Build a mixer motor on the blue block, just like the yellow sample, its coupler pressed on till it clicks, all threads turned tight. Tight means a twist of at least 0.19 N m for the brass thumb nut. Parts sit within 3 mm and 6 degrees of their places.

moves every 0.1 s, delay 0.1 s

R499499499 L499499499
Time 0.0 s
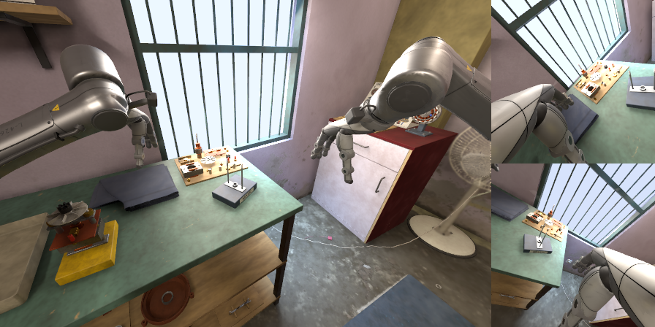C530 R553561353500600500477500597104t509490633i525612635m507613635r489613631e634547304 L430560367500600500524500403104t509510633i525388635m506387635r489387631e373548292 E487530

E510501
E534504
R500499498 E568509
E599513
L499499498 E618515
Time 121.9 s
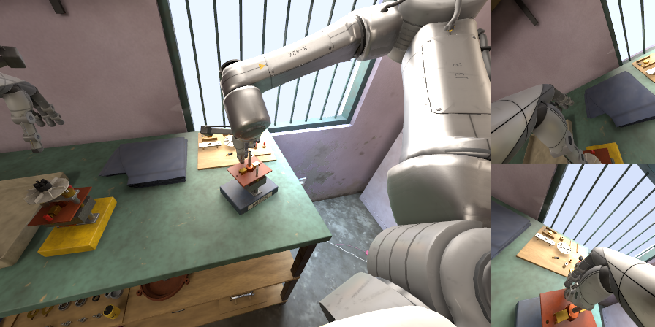C541 R497591363498600506505494600003t517540634i526558635m506561634r489547560e575505345 L388556341500600500546500411104t509510633i525388635m506387635r489387631e357545251 E473541

Rt496510496
Rt496510496
Rt496510497
Rt496510497
Rt496510497
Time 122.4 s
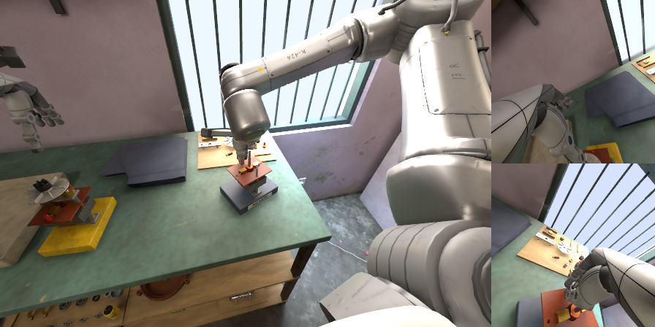C541 R496591363498600506504494600003t517540634i526558635m506561635r489547560e574506346 L388556341500600500546500411104t509510633i525388635m506387635r489387631e357545251 E473541

Rt498505498i499498499m500498499
R501499499500501500500t500500499i500499500m500499500
Rt500499500i500501500m500501500
hold
Rt500499500i500501500m500501500
Ri500501500m500501500
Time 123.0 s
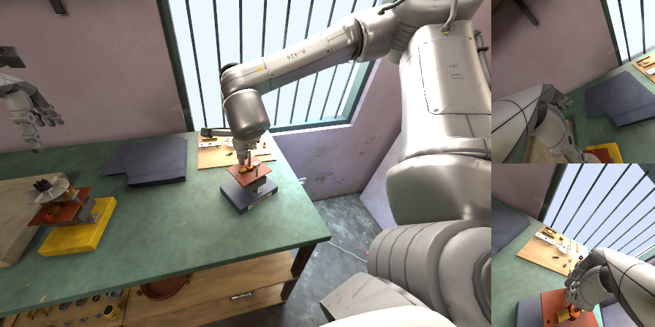C541 R496591363498600506505494600006t517539634i526560635m506562635r489547560e574506346 L388556341500600500546500411104t509510633i525388635m506387635r489387631e357545251 E473541

R500496499t499495500i500506500m500505500
R500489499i500509499m500507500r500498505
R501480499m500505500
R501471499i499503500m500501500r500499506e508488491
R501469502r500499506e508488490
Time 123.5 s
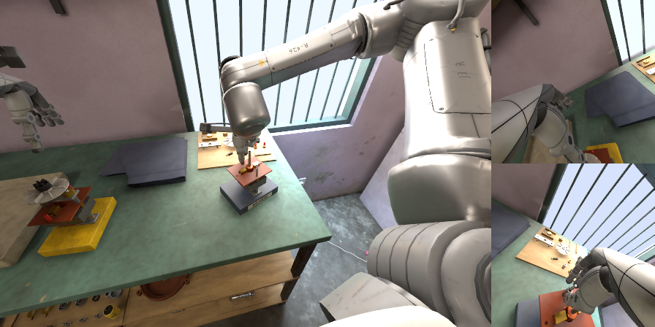C541 R496587363498600506505494600018t516534634i526568635m506569635r489545564e576504344 L388556341500600500546500411104t509510633i525388635m506387635r489387631e357545251 E473541

R500473507r500499505e506492493
R501488516500502500500r500499504
R502506526499503500500r500499502
R502523534499504500500
R502532538499505500500
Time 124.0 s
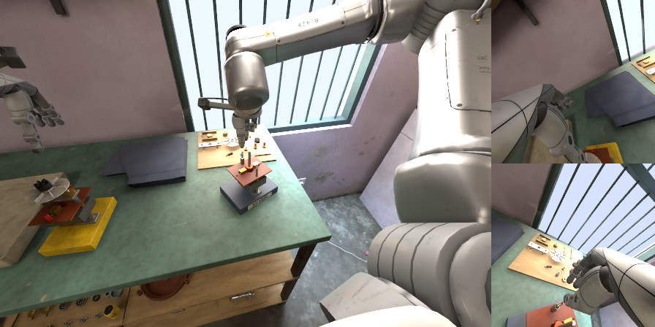C541 R497580372499600505508495600018t516533634i525568635m506568635r489544571e578504344 L388556342500600500546500411104t509510633i525388635m506387635r489387631e357545251 E473541

R502537539499505499500
R502538539499505500500
R502536537500505500500e484520514
R502534535500504500500e483519513
R502527528500503500500
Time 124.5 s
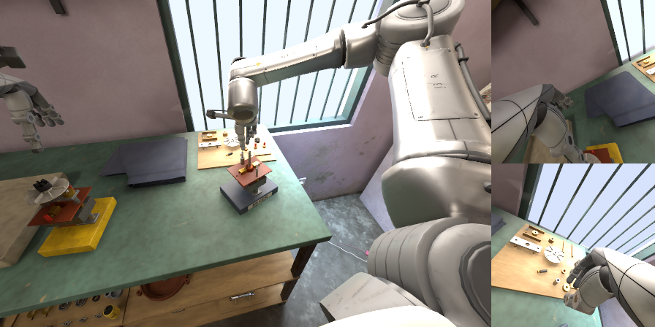C541 R498599393500600502517498598018t516533634i525568635m506568635r489543571e570514350 L388555341500600500546500411104t509510633i525388635m506387635r489387631e356545251 E473541

R502518519500503500500
R501510510
hold
R500500500
R500499499
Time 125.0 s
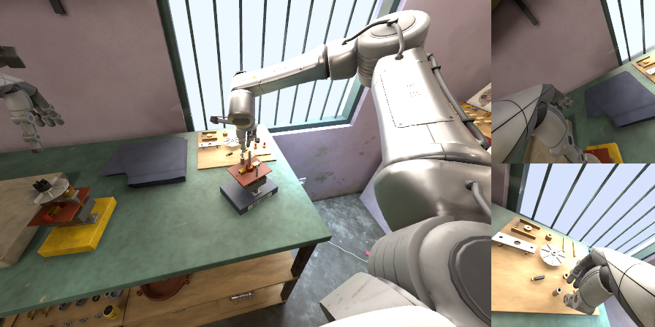C541 R498607400501600501521499598018t516533634i525568635m506568635r489543571e568518352 L388556341500600500546500411104t509510633i525388635m506387635r489387631e357545251 E473541

hold
hold
R496503500t500499500
R492507500
R492512500501500500500
R495516500
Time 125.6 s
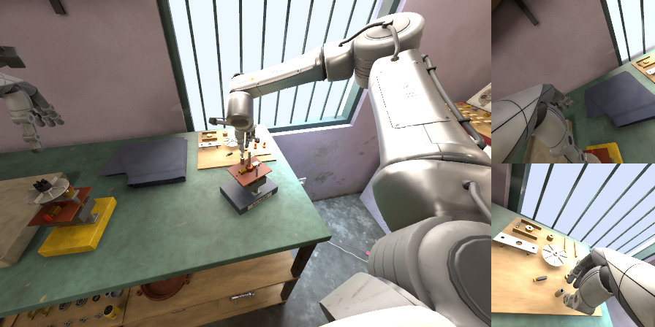C541 R496608401501600501521499598019t516533634i525568635m506568635r489543571e566519353 L388555341500600500546500411104t509510633i525388635m506387635r489387631e356545251 E473541

R498515500
R500511499
R501506499
hold
hold
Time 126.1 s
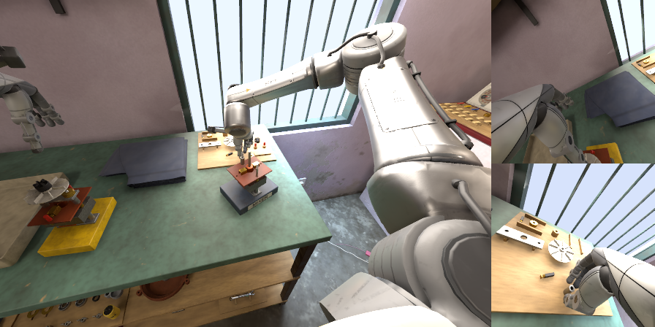C541 R495615401501600502521498598019t516532634i525568635m506568635r489543571e564522355 L388556341500600500546500411104t509510633i525388635m506387635r489387631e357545251 E473541

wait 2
Rt500503500i500497500m500498500
Rt501504500i500496500m500496500
Rt501504500i500496500
Rt501504500i500496500m500496500
Ri500496500m500496500
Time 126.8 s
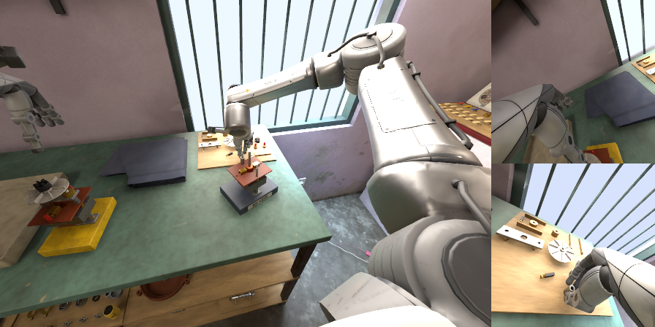C541 R495615401501600502521498598010t516537634i525564635m506564635r489543571e564522355 L388556341500600500546500411104t509510633i525388635m506387635r489387631e357545251 E473541

Rt500503500i500495500m500496500
Rt501503500i500495500m500496500
Rt500501500i500499500m501500500
Rt500505498i500499499m500499499r500500499
Rt501509497i499497498m500497498r500500497
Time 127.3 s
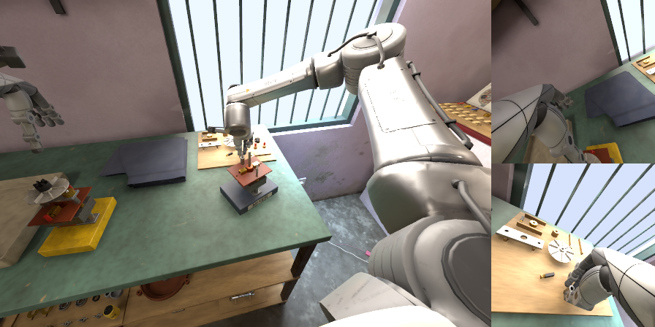C541 R495615401501600502521498598006t517538634i526560636m507561635r489543571e564522355 L388556341500600500546500411104t509510633i525388635m506387635r489387631e357545251 E473541

Rt501511497i499495498m500495498
Rt501509497m500495498r500500497
R500496499t501509497i499494498r500500497
R500491499t501509497m499495498r500500497
R501483499t501509497r500500497
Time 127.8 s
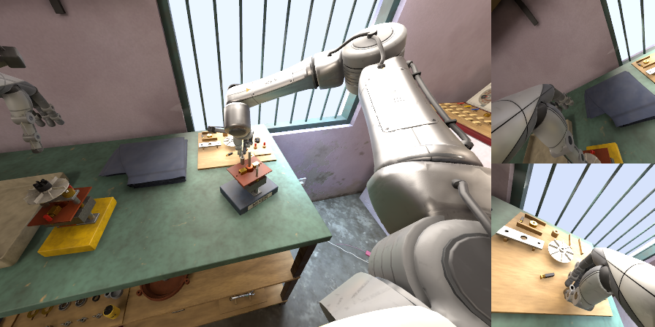C541 R495614401501600502521498598004t517540634i526560635m507561635r489543566e564522355 L388556341500600500546500411104t509510633i525388635m506387635r489387631e357545251 E473541

R501474498t501509497r500501497
R501469495
R502469490500502500500t501509497r500501497
R504470483500504500500
R506470474500505500500t500509497r500501498e505481491
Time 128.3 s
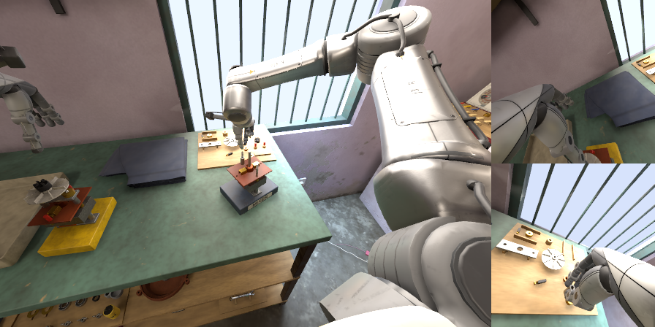C541 R496601398500600502522498597003t517541633i526560635m506560635r489545562e567516352 L388556341500600500546500411104t509510633i525388635m506387635r489387631e357545251 E473541

R508468465500507500500t500509497
R509468458500508500500t500509497r499502499
R510469455500509499500t500509497
R510469455499509499500t500509497
R510469454499509499500t500508497
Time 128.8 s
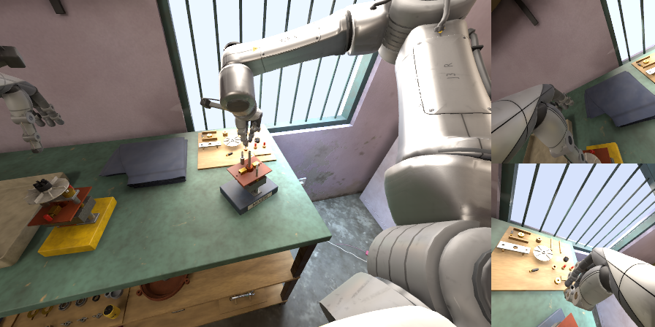C541 R501583376500600504537497593003t517541633i526559635m506560635r488547560e573504345 L388555341500600500546500411104t509510633i525388635m506387635r489387631e357545251 E473541

R511469454499509499500t500508497
R510470455500509499500t500508497e498481489
R510473457500509499500t500509497e496481489
R508482463499508498500t500509498e494486493
R507494471499506499500t500509498
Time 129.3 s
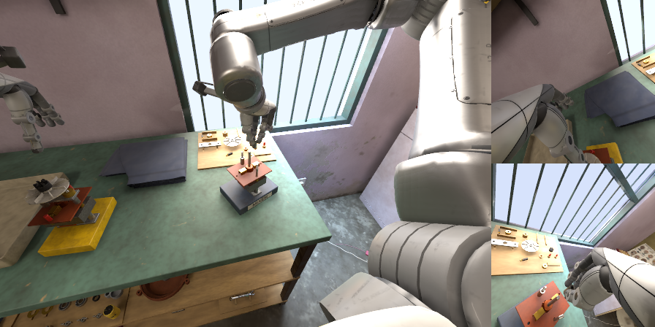C541 R506570356501600505550496587003t517540633i526559635m506560635r488547560e574496340 L388556342500600500546500411104t509510633i525388635m506387635r489387631e357545251 E473541

R504507481499504499500t500509497
R502518491t500509497
R501522496t500509497m500495497
R501518498t500508497
R501511498t500508497
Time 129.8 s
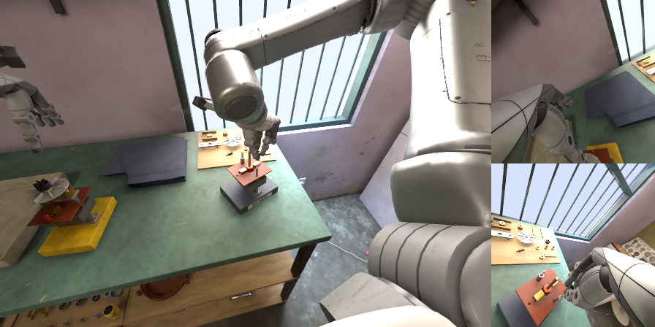C541 R507577349502600504554496584003t517540634i526559635m506560634r488547560e570496341 L388556342500600500546500411104t509510633i525388635m506387635r489387631e357545251 E473541

Rt500509497m500495498
R500501499t500509497
Rt500509497
Rt500509497
Rt500509498
Rt500509498
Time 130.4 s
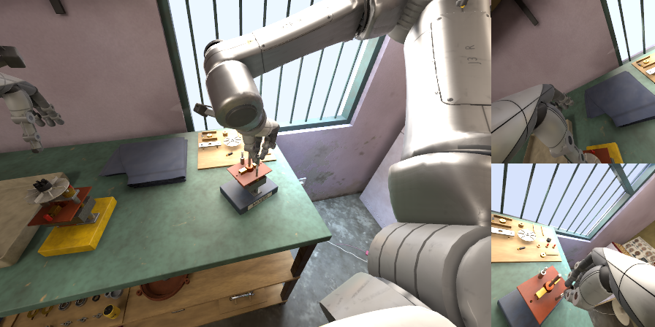C541 R507578349502600504554496584003t517540633i526559635m506560635r488547560e570497342 L388555342500600500546500411104t509510633i525388635m506387635r489387631e357545251 E473541

Rt500509497
R501499499t500509497
Rt500509497
Rt500509497
R501499499t500509497
Rt500509497
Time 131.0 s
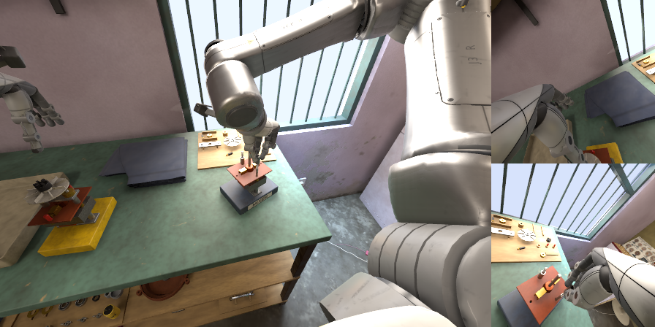C541 R507578349502600504554496584003t517540634i526559635m506560635r488547560e570497342 L388555342500600500546500411104t509510633i525388635m506387635r489387631e357545251 E473541

Rt500509497
Rt500509497
Rt500509497
Rt500509497
R501500499501500501500t500509497
R501500499502500501500t499509497
R501501499t499509497
R501502499t499509497
R501503499t499509497
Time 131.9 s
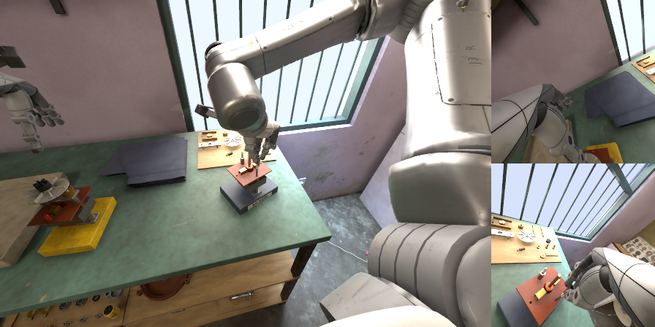C541 R507579349501600505554495584003t517540634i526559635m506560635r488547560e570497342 L388555342500600500546500411104t509510633i525388635m506387635r489387631e357545251 E473541

R500504499t499509497
R500504499t499509497
R501503499t499509497
Rt499509497
Rt499509497
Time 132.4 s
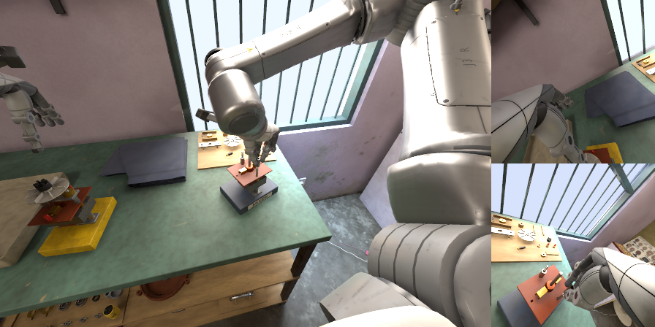C541 R507581349501600505554495584003t517540634i526559635m506560635r488547560e569498343 L388555342500600500546500411104t509510633i525388635m506387635r489387631e357545251 E473541

Rt499509497
Rt499509497
R500500499t499509497
R501505499t499509497
R501510499501500500500t499509497
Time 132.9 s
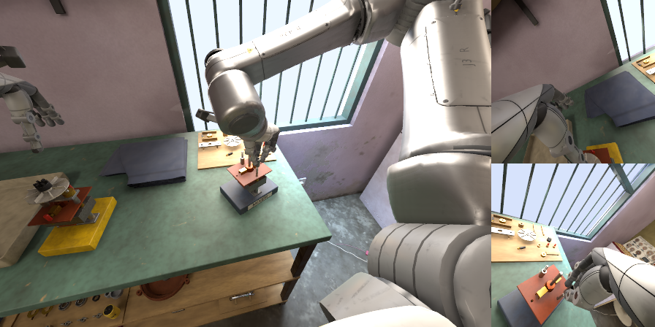C541 R507581349501600505554495584003t517540634i526559635m506560635r488547560e569498343 L388555342500600500546500411104t509510633i525388635m506387635r489387631e357545251 E473541

R500516499t499509497e489505506
R500520499t499509497
R501518499501500500500t499509497
R501512499t499509497
R501506499t499509497
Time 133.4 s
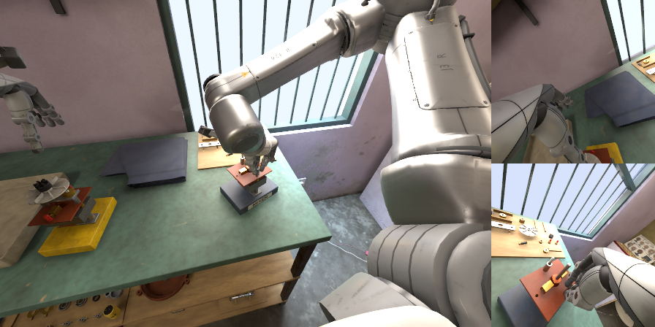C541 R507591349501600507554494584003t517540634i526559635m506560635r488547560e564502346 L388556342500600500546500411104t509510633i525388635m506387635r489387631e357545251 E473541

R501502499t499510497m500496498
Rt499510497
Rt499510497
Rt499509497
Rt499509497
Rt499507498i499497499m500497499
R501500499500501500500t500502500i500499500m500499500
Rt500499500i500501500m500501500
R501499500
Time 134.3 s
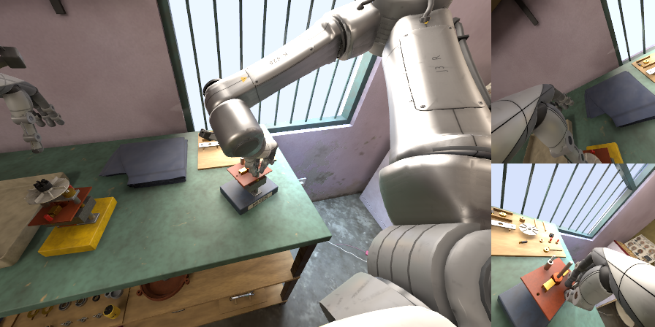C541 R507591349501600507554494584004t517539634i526560635m506560635r488547560e564502347 L388556342500600500546500411104t509510633i525388635m506387635r489387631e357545251 E473541

Rt500499500i500501500m500501500
Ri500501500m500501500
Rt500498500i500503500m500504500
R500496499t499495499i500506500m500505500r500499503
R500493499m500505500r501497506
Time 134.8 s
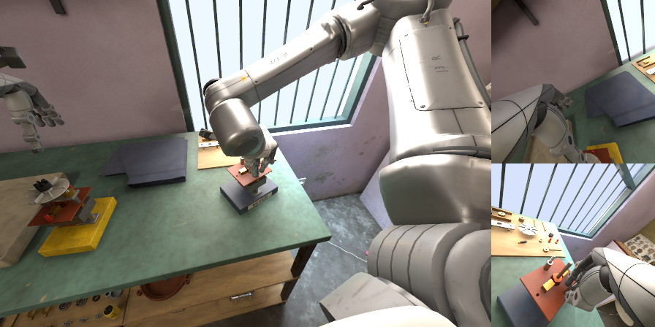C541 R507591350501600507555494584009t516537634i526562635m506562635r488547560e564502347 L388556342500600500546500411104t509510633i525388635m506387635r489387631e357545251 E473541

R501491499t500498500i500504500r501497507
R501491499r500498507
R501494499
Rr500500503
hold
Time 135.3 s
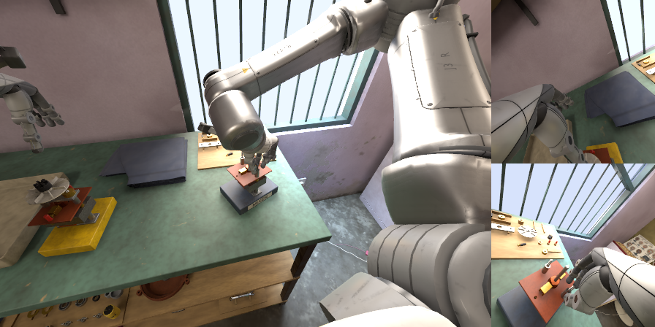C541 R507588350501600507555494584018t516533634i526567635m506567635r489543570e566501346 L388556342500600500546500411104t509510633i525388635m506387635r489387631e357545251 E473541

hold
Rt500499501i500503501
Rt498490502i499513503m500494496
Rt496475502i497528503m499481475
Rt494464499i493535499m500481458
Rt495467497i494530496m500488459
Ri493517496m501498473
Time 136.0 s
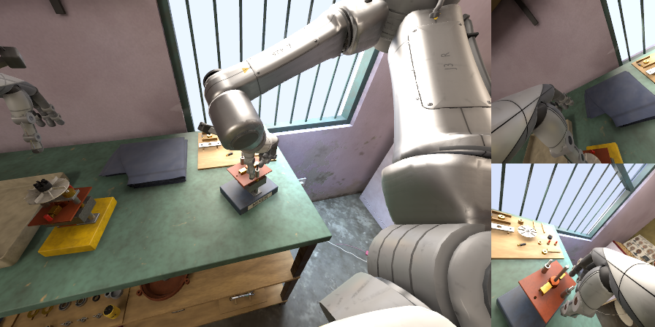C541 R508588349501600507555494584054t511503636i521601637m506547600r489543571e566501345 L388556342500600500546500411104t509510633i525388635m506387635r489387631e357545251 E473541

hold
Rm501501495
hold
R500496499t501505501i500497501m500500499
R500490499t501509501i500493502
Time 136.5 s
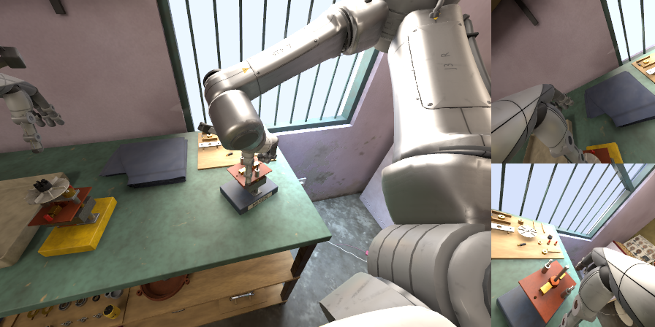C541 R507587349501600507555494584072t509491633i516612634m507547581r489543571e566501345 L388556341500600500546500411104t509510633i525388635m506387635r489387631e357545251 E473541

R500483499500499500500t502511500i500490501
R499477501t502510500i500489500
R496479508501497501500t501509499i500491500
R491489517501494502500t502509496i500491497e507498496
R485501527501491504500t502510492i500490494e505505501
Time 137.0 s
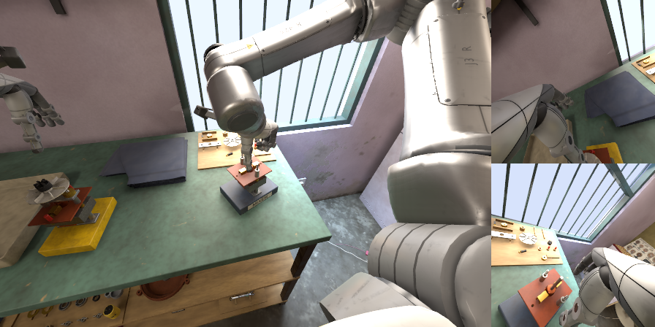C541 R506579352500600507552494585049t511507634i516597636m507547581r489543571e569498343 L388556342500600500546500411104t509510633i525388635m506387635r489387631e357545251 E473541

R481512535501489505500t502510490i500490491e503512506
R479518540502488506500t502510492i500491491e501516510
R478520541502487506500t501503496i501492494e501518511
R477520540502486507500i500497497e500519510
R477521540503486507500i501497499
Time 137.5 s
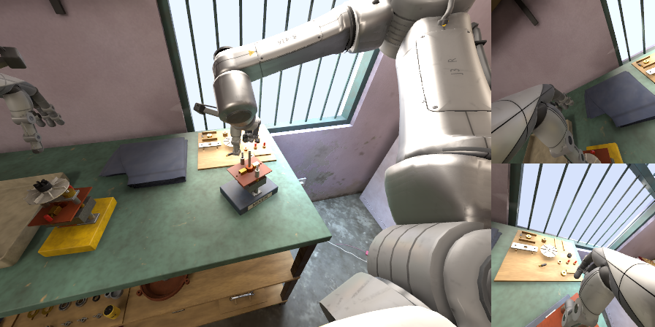C541 R495586372491599507533496594028t515520622i517580624m507547581r489543571e571503345 L388556341500600500546500411104t509510633i525388635m506387635r489387631e357545251 E473541

R478520541503487507500t500501500i500498500
R478520541501487507500t500503500
R478521541501486507500t500500501
R478521541501486507500t500503499i500496499m500500499r500500499
R478521541500487507500t500500499i500501500m500501500r500500501
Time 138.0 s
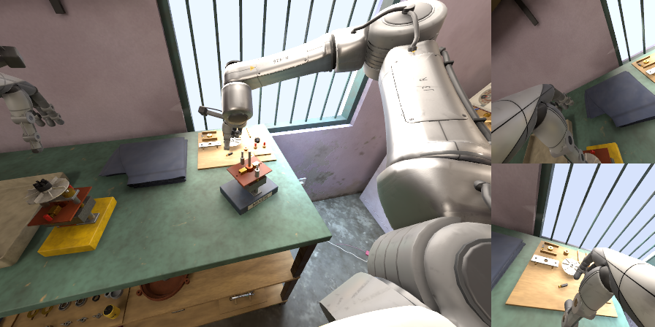C541 R482597394479598504509498600027t515519623i517578624m507547580r489543571e570514351 L388555341500600500546500411104t509510633i525388635m506387635r489387631e357545251 E473541

R477521541500487507500t500500499i500501500r500500501e487526512
R478520540501488507500t500502500e486526511
R480518536501489507500e487529510
R484515529500491506500m500499500e488526508
R490509519500494505500e491520506
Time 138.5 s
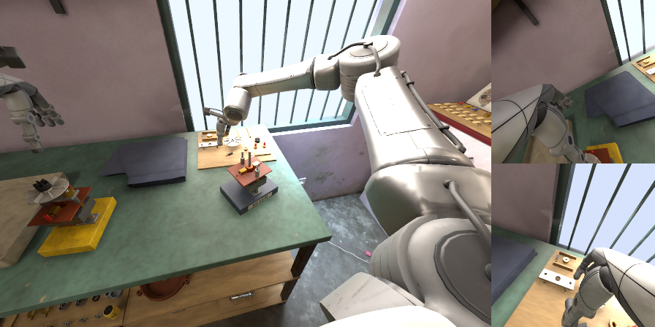C541 R470608414469595497488499599025t515522622i517578623m507548580r489543572e564527356 L388555341500600500546500411104t509510633i525388635m506387635r489387631e357545251 E473541

R495504509501496503500
R498501503
hold
R499500499
hold
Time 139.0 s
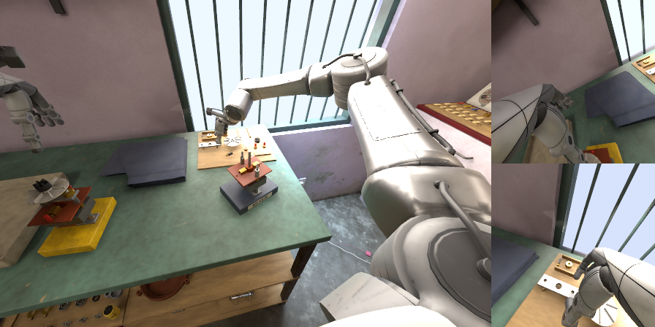C541 R468610418467594496483498598024t515523622i517578623m507547580r489543572e562532358 L388555341500600500546500411104t509510633i525388635m506387635r489387631e357545251 E473541

hold
hold
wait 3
R500498498
hold
hold
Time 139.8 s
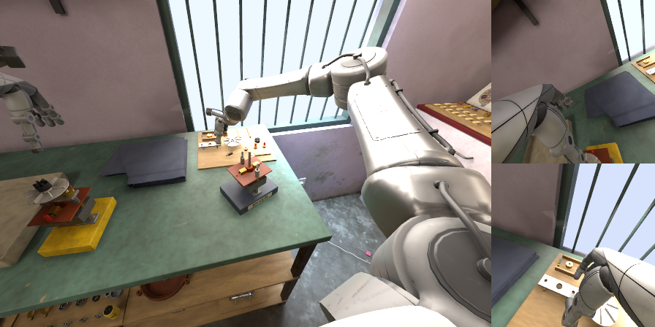C541 R467610418466594496483498598024t515523622i517578623m507547580r489543572e562532358 L388556341500600500546500411104t509510633i525388635m506387635r489387631e357545251 E473541

hold
R495501500
R489503500
R482505501501500501500
R479506503
R484510501
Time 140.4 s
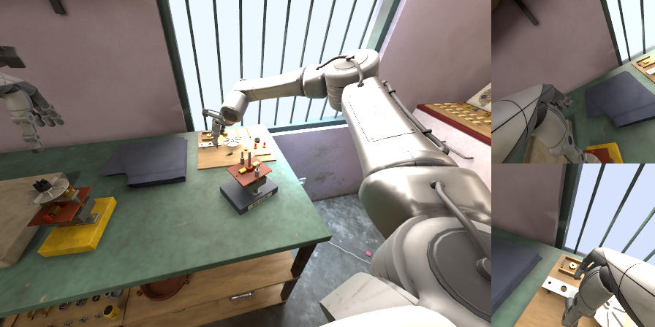C541 R462612419466594496483498598024t515523622i517578623m507547580r489543572e555534359 L388556341500600500546500411104t509510633i525388635m506387635r489387631e357545251 E473541

R492513500
R498513499
R500511499
R501506499
hold
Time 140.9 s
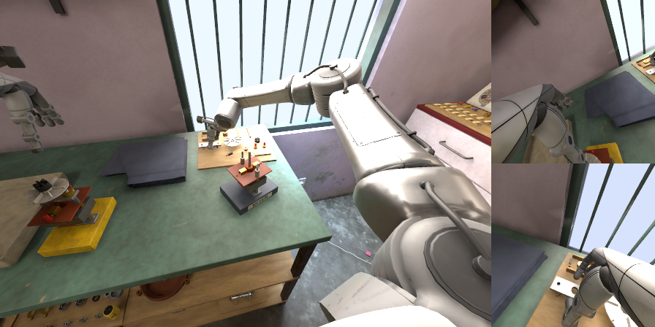C541 R458618420466594496483497598024t515523622i517578623m507547580r489543572e552538359 L388555341500600500546500411104t509510633i525388635m506387635r489387631e357545251 E473541

hold
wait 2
Rt500503500i500497500
Rt501506500i501493500
Rt501509500i501491500
Rt502511500i501490500
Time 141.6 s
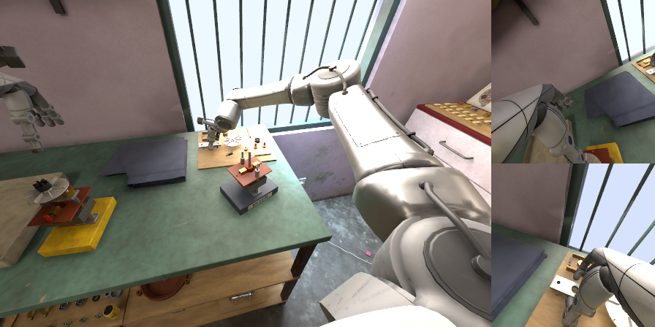C541 R458618420466594497483497598020t516525622i517575623m507547580r489543572e552538360 L388556341500600500546500411104t509510633i525388635m506387635r489387631e357545251 E473541

Rt500502500i500498500r500500499
Rt500503499i501496498m500501498r500500498
R500497499t500505498i501493497m500500497r500500497
R500492498t500506499m500500497
R501483497500501500500m500500498r500501498
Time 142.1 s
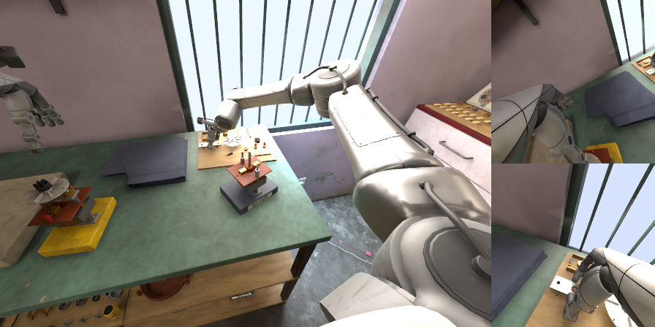C541 R458618420466594497483497598012t516530622i518570623m507547578r489543570e552538360 L388556341500600500546500411104t509510633i525388635m506387635r489387631e357545251 E473541

R504474493500502500500t500507498i501493498m500500497r500501498
R509470485500506500500t500508498m500500497r500500497
R516471474500512500500t501509497i502492497m500500497r500500497
R522474467500516500500t501510497i502491496m500500497r500500497
R525475463500518499500t501510497i502489496m500500497r500501497
